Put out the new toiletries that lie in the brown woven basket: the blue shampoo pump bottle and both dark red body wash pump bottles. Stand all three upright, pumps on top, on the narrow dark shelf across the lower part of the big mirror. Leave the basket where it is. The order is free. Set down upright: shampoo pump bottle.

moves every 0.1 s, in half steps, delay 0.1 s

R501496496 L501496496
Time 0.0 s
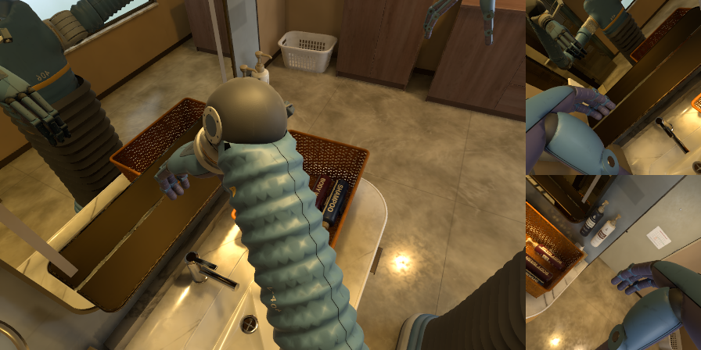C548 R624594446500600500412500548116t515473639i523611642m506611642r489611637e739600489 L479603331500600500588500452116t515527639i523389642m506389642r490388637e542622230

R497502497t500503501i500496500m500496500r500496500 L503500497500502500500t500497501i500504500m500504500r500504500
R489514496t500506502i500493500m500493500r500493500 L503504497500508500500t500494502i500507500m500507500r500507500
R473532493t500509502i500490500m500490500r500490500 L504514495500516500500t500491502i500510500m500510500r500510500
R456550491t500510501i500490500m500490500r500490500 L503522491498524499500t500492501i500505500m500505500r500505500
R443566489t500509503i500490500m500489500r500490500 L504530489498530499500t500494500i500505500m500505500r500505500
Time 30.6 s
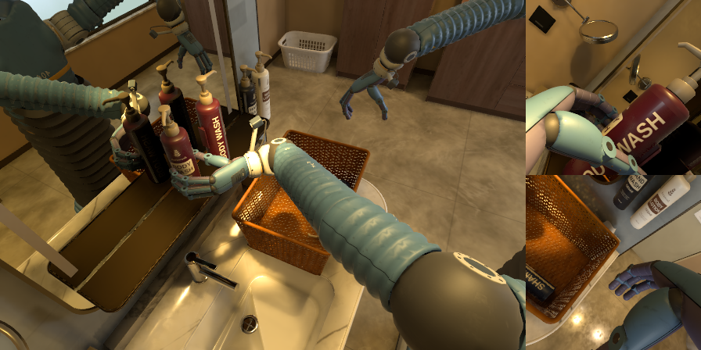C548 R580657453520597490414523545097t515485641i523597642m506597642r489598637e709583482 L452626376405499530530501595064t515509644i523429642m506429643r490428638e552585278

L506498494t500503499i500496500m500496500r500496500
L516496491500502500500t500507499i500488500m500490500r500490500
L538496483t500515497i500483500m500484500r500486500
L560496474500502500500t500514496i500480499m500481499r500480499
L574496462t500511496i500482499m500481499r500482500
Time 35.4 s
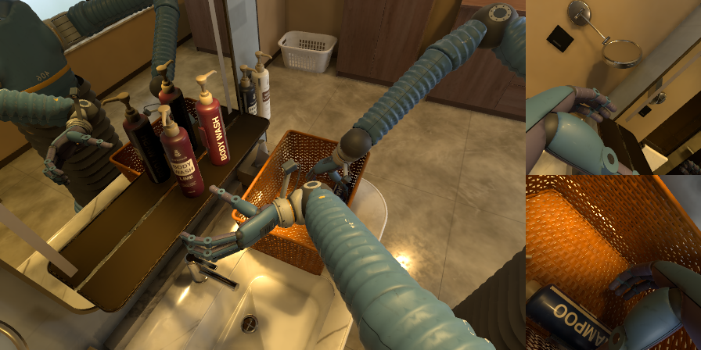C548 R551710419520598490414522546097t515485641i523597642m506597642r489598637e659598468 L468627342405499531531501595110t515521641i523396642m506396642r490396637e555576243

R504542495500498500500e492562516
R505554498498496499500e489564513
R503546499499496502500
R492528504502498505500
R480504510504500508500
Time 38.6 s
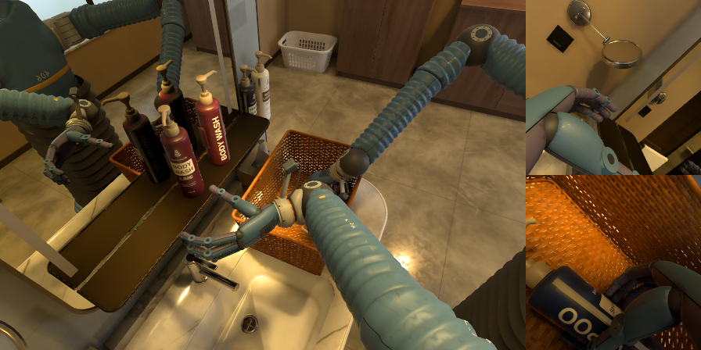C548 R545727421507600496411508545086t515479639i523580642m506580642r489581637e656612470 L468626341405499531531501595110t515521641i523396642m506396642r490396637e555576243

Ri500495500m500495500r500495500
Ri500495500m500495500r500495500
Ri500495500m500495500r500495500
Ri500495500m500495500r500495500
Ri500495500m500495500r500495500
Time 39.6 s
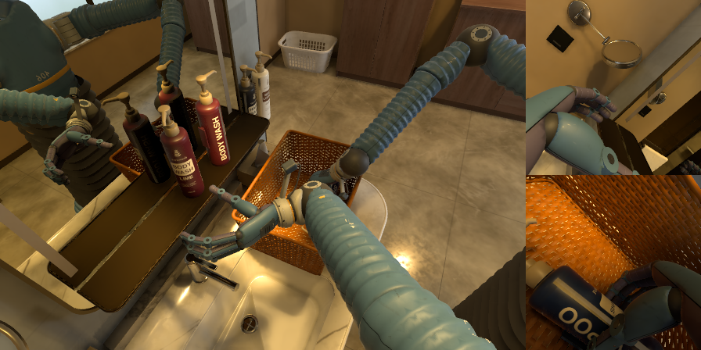C548 R545727421507600496411508545070t515480639i523564642m506564642r489564637e656612470 L468626342405499531531501595110t515521641i523396642m506396642r490396637e555576243

Ri500495500m500495500r500495500
Ri500495500m500499500r500500499
Rt500506503i500499499m500499499r500499499
Rt500522507i499494497m500496498r500498499
Rt500535508i498488495m500492497
Rt501543508i498482493m500489496r500495499
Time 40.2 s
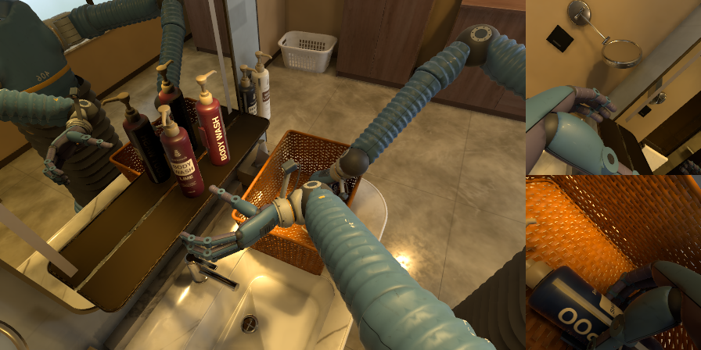C548 R545727421507600496411508545063t514483641i523560642m506561642r489562637e656612470 L468626342405499531531501595110t515521641i523396642m506396642r490396637e555576243

Rt501539506i498481492m500488494r501493498
Ri497480491m500487494r501492497
Ri497480492
Rt500534505
R502500501
R502490501
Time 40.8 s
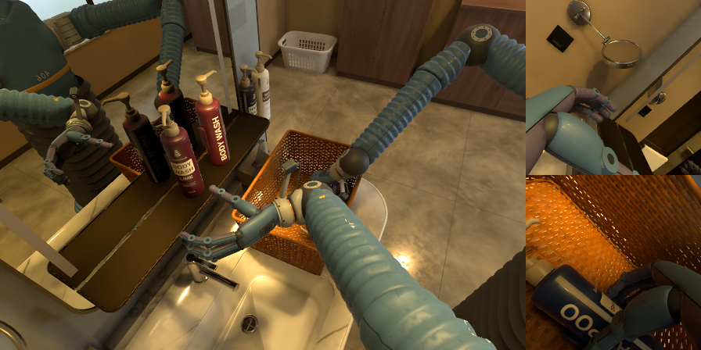C548 R545726421507600497411508545057t515489643i523560643m507561643r490563638e656612470 L468626342405499531531501595110t515521641i523396642m506396642r490396637e555576243

R502472501
R502440501
R503410499t501532504r500493497
R500392500499504504500
R494392500495506509500e523458502
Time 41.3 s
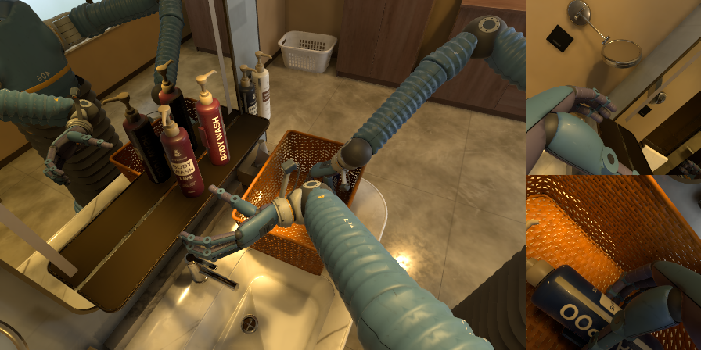C548 R545711421505600496411506546058t516490643i524562643m507562643r490564638e661604471 L468626342405499531531501595110t515521641i523396642m506396642r490396637e555576243

R485398501490510516500e522468503
R479404505488516521500t499531505m499486494r500493498
R477408507487518525500
R475412506486520527500
R473412505486520529500
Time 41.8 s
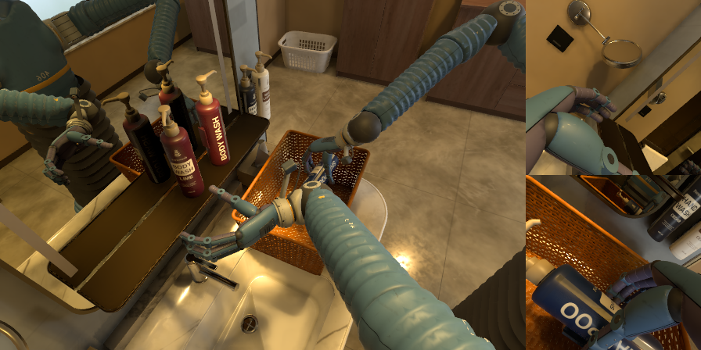C548 R538686422484598487419494558058t515489642i524562643m506562644r489564639e669599474 L468627342405500531531501595110t515521641i523396642m506396642r490396637e555576243

R473410503486520529500e514498507
R473412503486520529500e511500506
R474414502486520529500e507504505
R474422502484520528500e502510505
R473428503484520528500e497514503
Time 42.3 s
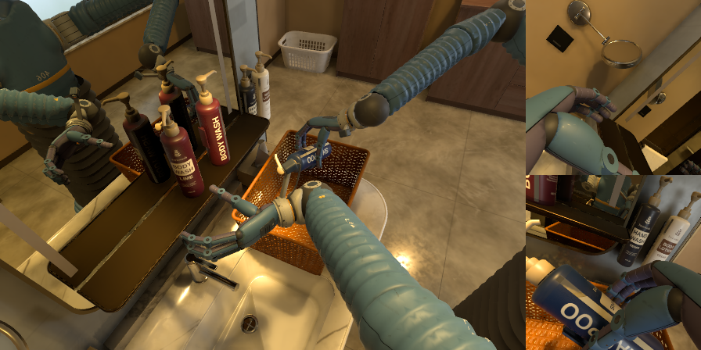C548 R528664423456587480434483573058t515489642i524562643m506563644r489564639e674598476 L468627342405500531531501595110t515521641i523396642m506396642r490396637e554576243

R473432503486520529500e493516502
R476440502486520529500t499530505e489520501
R476442502485522531500e484522499
R474442502485522531500e480522497
R475442500486520529500e475522493
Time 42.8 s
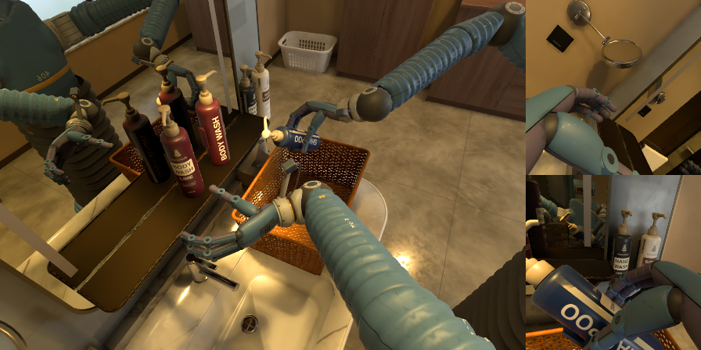C548 R519648424430569480455479587058t514489643i523561643m506563644r489564639e672602477 L468626342405499531531501595110t515521641i523396642m506396642r490396637e555576243

R475444500486520529500e473524493
R473446499486520529500t501529505i497479491r501492497e468522489
R473442499486520529500e465518486
R473444499486520529500e460520482
R473444499486522529500e457518479
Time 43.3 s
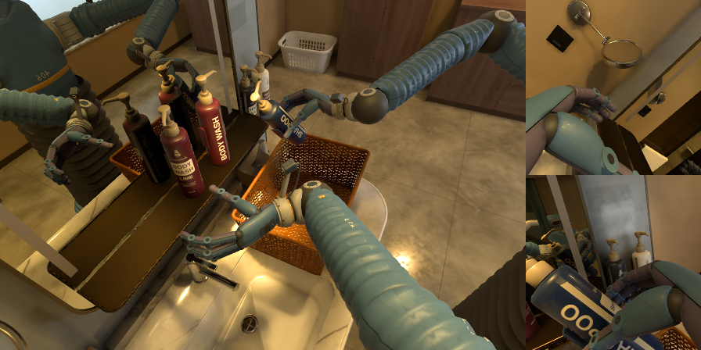C548 R510633425412546488478482596058t514489643i524561643m506563644r490564639e665606474 L468626342405499531531501595110t515521641i523396642m506396642r490396637e555576243

R472444497486520529500e453516475
R471444498485520531500t502528504m499487494
R470446500485520531500
R466456505486520529500
R456470510486520527500t502528505r500493498e446504460
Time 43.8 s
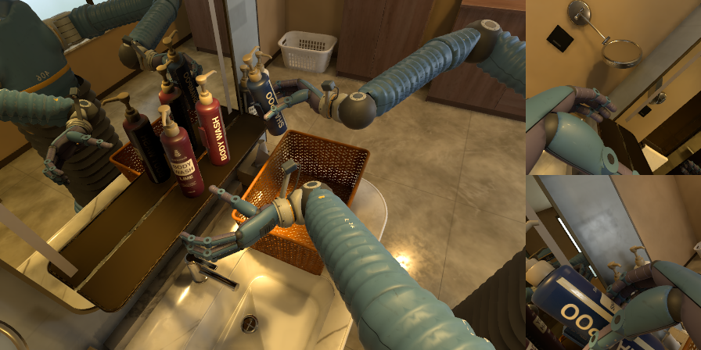C548 R500618426402519501500492600060t514487641i524562643m505563644r490564639e654610468 L468627341405499531531501595110t515521641i523396642m506396642r490396637e555576243

R447488518487518525500e444478449
R442506527490516522500e444466442
R443518529492514518500e449478446
R455524525494510513500e452494454
R472526520495506507500t501528506r500493498e465502467
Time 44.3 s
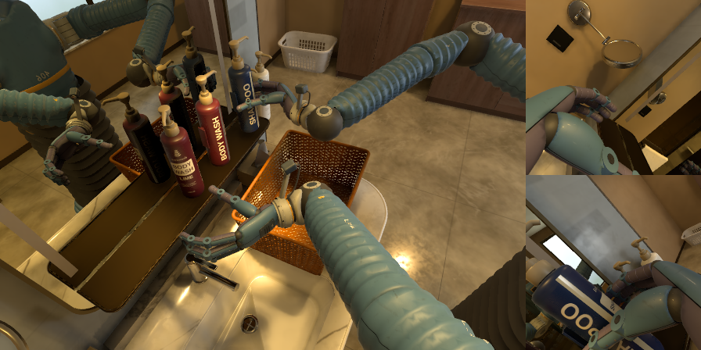C548 R485620432401501514514502599060t515487641i523562643m505563644r490564639e641604455 L468627341405500531531501595110t515521641i523396642m506396642r490396637e555576243

R489520513497504503500e479504480
R498512506e485510488
Re490508492
R504498501
hold
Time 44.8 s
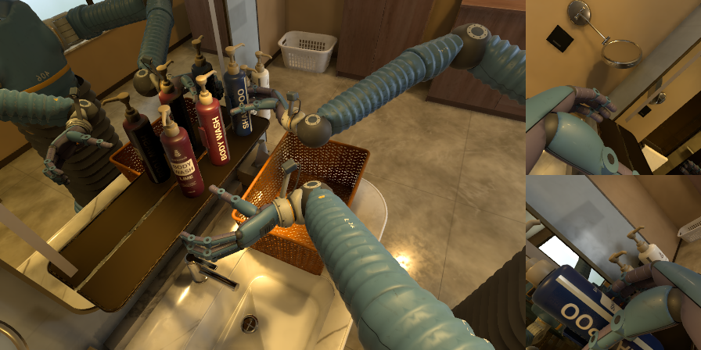C548 R482624434401500515515504599059t515488642i523561643m505562644r489564639e639604453 L468627341405500531531501595110t515521641i523396642m506396642r490396637e555576243

hold
hold
hold
R506494502
R506492502
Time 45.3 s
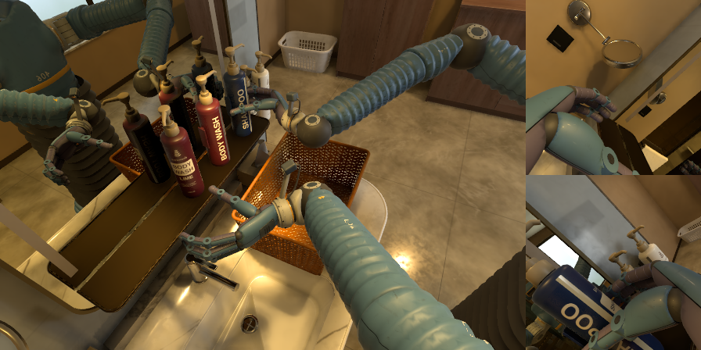C548 R482624434401500515515504599059t515488642i523561643m505562644r489564639e639604453 L468627341405499531531501595110t515521641i523396642m506396642r490396637e555576243

R506492502
hold
hold
hold
R504498499501500503500e493498491
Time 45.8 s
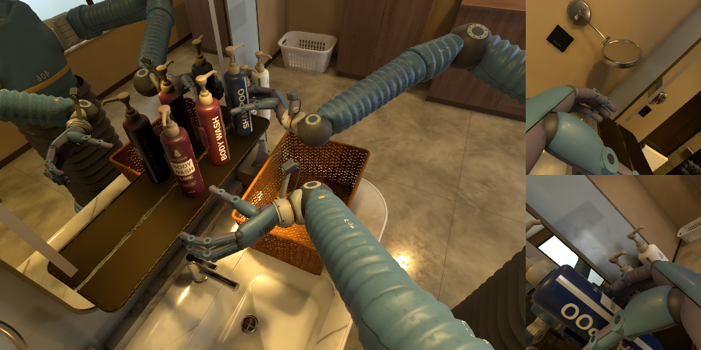C548 R483624434401500515515504599059t515488642i523561643m505562644r489564639e639604453 L468627341405499531531501595110t515521641i523396642m506396642r490396637e555576243

R504502499501500504500e490490486
R504502501501500504500e489496488
R504500501e492504493
R504504501e490506492
R504502499e490506492
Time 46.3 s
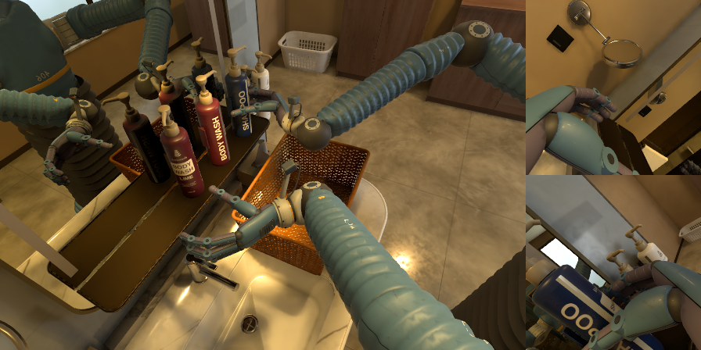C548 R483626434401497515515503599059t515488642i523561643m505562644r489564639e639601452 L468627341405499531531501595110t515521641i523396642m506396642r490396637e555576243

R504494501e491508495
R504494501t499528505i497480492m500488495
hold
hold
hold
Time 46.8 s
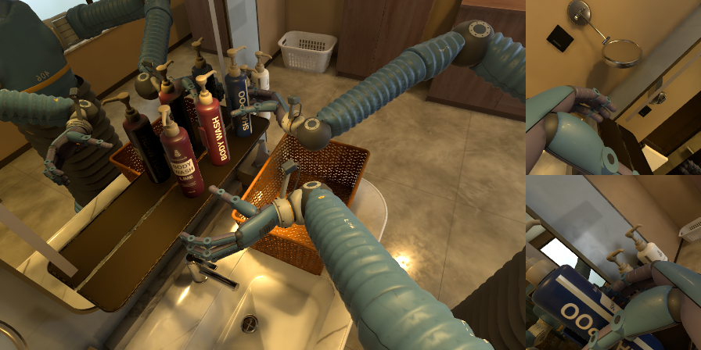C548 R483626434401498515515503599059t515488642i523562643m506563644r489564639e639601452 L468627341405500531531501595110t515521641i523396642m506396642r490396637e555576243

hold
Rt500522505i497484494m500490496r501494498e493498491
R504496499t500508502i499494498m500496499r500498499e490490486
R504496499500502500500t500500501i501500500m500501500r500501500e489488483
Rt500499502i501501500e489490483
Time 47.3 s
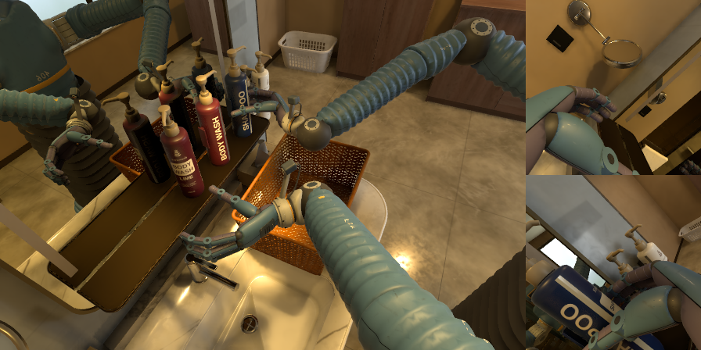C548 R483626434401498516516503599062t515486641i523563644m506564644r489565639e638598450 L468626341405499531531501595110t515521641i523396642m506396642r490396637e555576243

R504496501500502500500t500501501r500501500
Rt500500499i500501500m500501500
R508496501t500497498i500502500m500503500r500503500
R517496500t500494498i499507499m500507499r500507499
R535496497500498500500t501491498i499513498m500512498r500511499
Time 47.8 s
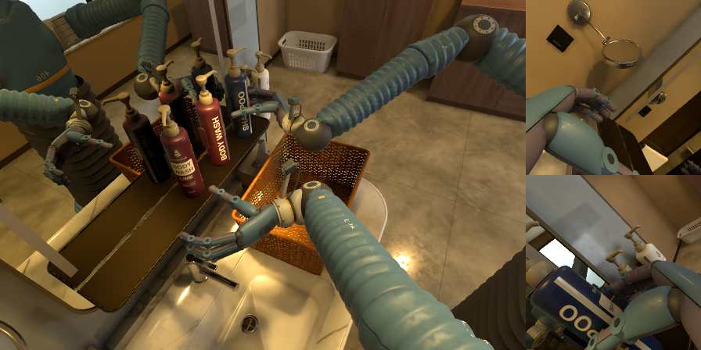C548 R484626434401498517517503599069t514483641i523566643m506568644r489569639e639597450 L468627341405499531531501595110t515521641i523396642m506396642r490396637e555576243

R555496494t500490498i500517499m500516499r500512499
R577498491500498500500t500492498i500518499m500518499r500514500e538484530
R593498488t500496499i500519500m500520500r501517500
R596498487i500518500m500518500r500518500
R589498488i500515500m500514500r500518499
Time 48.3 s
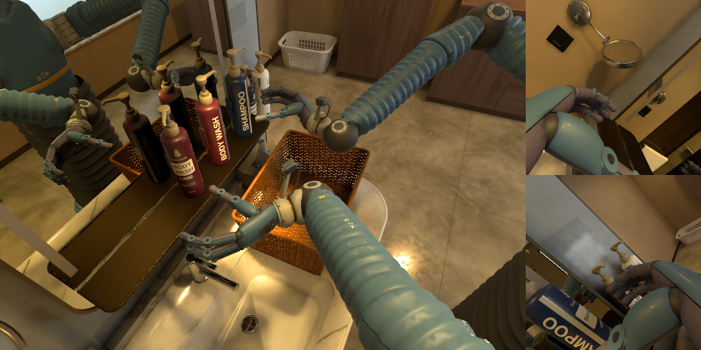C548 R504626431401498515515503599109t515473639i523596642m506597643r490594638e651592459 L468626341405499531531501595110t515521641i523396642m506396642r490396637e555576243

R567500491i500508500r500511499
R542500495
R520498498
hold
hold
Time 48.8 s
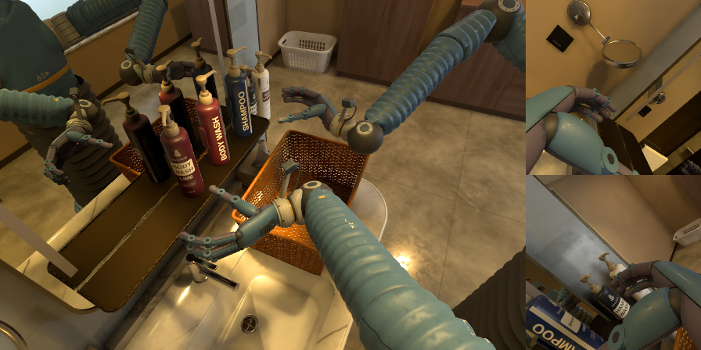C548 R514627430401498515515503599116t515473639i523604642m506604643r490604637e656591463 L468627342405500531531501595110t515521641i523396642m506396642r490396637e554576244

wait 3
R503496499
hold
R503496499
hold
Rt500501501
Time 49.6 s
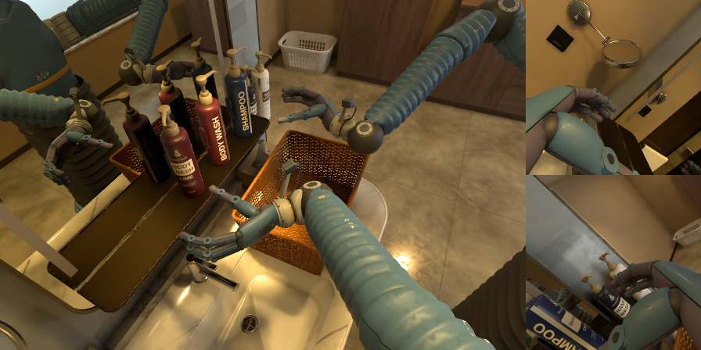C548 R513627429401498515515503599116t515473639i523604642m506604643r490604637e656591463 L468627341405499531531501595110t515521641i523396642m506396642r490396637e555576243

Rt500502501
Rt500503501
hold
Rt500502501
Rt500502501
Rt500503501
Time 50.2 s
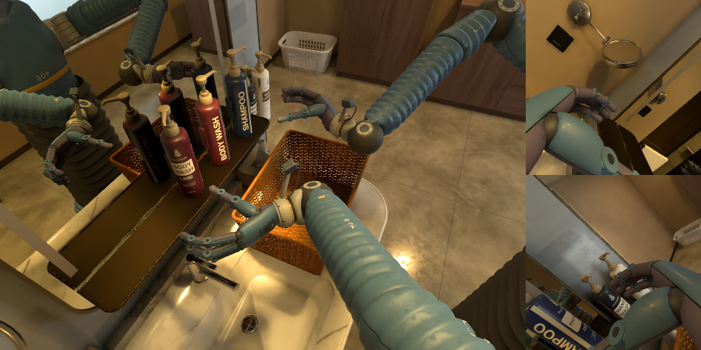C548 R513627429401498515515503599112t515477640i523604642m506604643r490604637e656591463 L468627341405499531531501595110t515521641i523396642m506396642r490396637e555576243

hold
hold
hold
hold
hold
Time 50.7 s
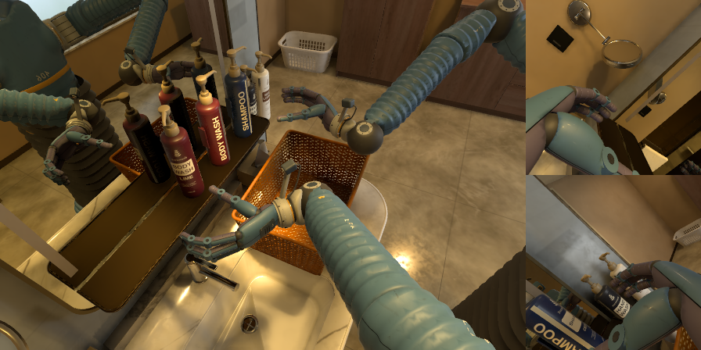C548 R513627429401498515515503599110t515479641i523604642m506604643r490604637e656591463 L468627341405499531531501595110t515521641i523396642m506396642r490396637e555576243

hold
hold
hold
hold
hold
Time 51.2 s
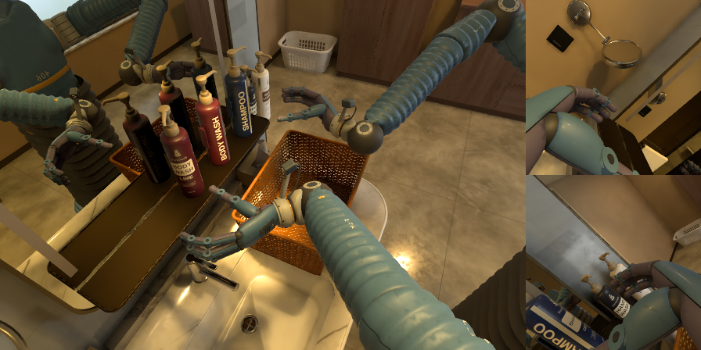C548 R513627429401498515515503599110t515479641i523604642m506604643r490604637e656591463 L468627341405499531531501595110t515521641i523396642m506396642r490396637e555576243

done
